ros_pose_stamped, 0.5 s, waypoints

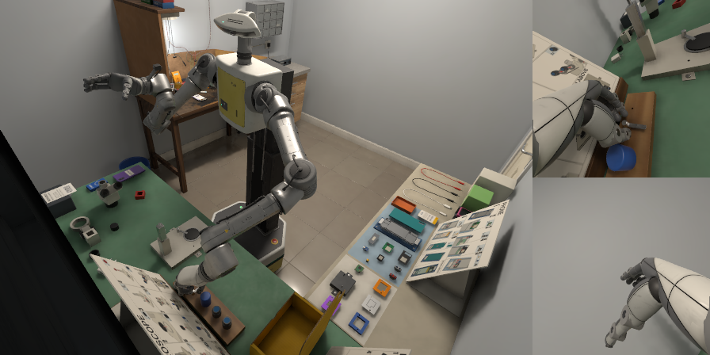R 612 -4 555, 66 75 4, 71 -65 27, 104, tips 9 -10 133, 25 112 135, 7 113 135, -11 113 131. L 617 525 47, 0 0 -100, -73 69 0, 22, tips 15 -32 134, 25 -70 135, 7 -69 135, -11 -43 71. Base. Camera 792 1044 956, -52 -59 -62, -78 62 7
right_pose: {position: {x: 0.6120, y: -0.0039, z: 0.5546}, orientation: {x: -0.587, y: -0.369, z: -0.692, w: 0.201}}
right_gripper: {position: 0.1037}
right_thumb: {thumb_x: 0.0088, thumb_y: -0.0099, thumb_z: 0.1331}
right_index: {index_x: 0.0249, index_y: 0.1122, index_z: 0.1349}
right_middle: {middle_x: 0.0065, middle_y: 0.1127, middle_z: 0.1354}
right_ring: {ring_x: -0.0114, ring_y: 0.1131, ring_z: 0.1314}
left_pose: {position: {x: 0.6169, y: 0.5250, z: 0.0470}, orientation: {x: 0.395, y: -0.919, z: 0.000, w: 0.001}}
left_gripper: {position: 0.0217}
left_thumb: {thumb_x: 0.0154, thumb_y: -0.0316, thumb_z: 0.1343}
left_index: {index_x: 0.0254, index_y: -0.0695, index_z: 0.1351}
left_middle: {middle_x: 0.0070, middle_y: -0.0695, middle_z: 0.1352}
left_ring: {ring_x: -0.0106, ring_y: -0.0432, ring_z: 0.0710}
base: {forward: 0.0000, left: 0.0000, turn_left: 0.000}

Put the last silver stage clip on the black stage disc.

right_pose: {position: {x: 0.6122, y: -0.0040, z: 0.5544}, orientation: {x: -0.587, y: -0.369, z: -0.692, w: 0.201}}
left_pose: {position: {x: 0.6168, y: 0.5251, z: 0.0408}, orientation: {x: 0.396, y: -0.918, z: -0.001, w: 0.000}}
left_gripper: {position: 0.0127}
left_thumb: {thumb_x: 0.0165, thumb_y: -0.0367, thumb_z: 0.1343}
left_index: {index_x: 0.0254, index_y: -0.0655, index_z: 0.1351}
left_middle: {middle_x: 0.0070, middle_y: -0.0645, middle_z: 0.1352}
left_ring: {ring_x: -0.0106, ring_y: -0.0432, ring_z: 0.0711}
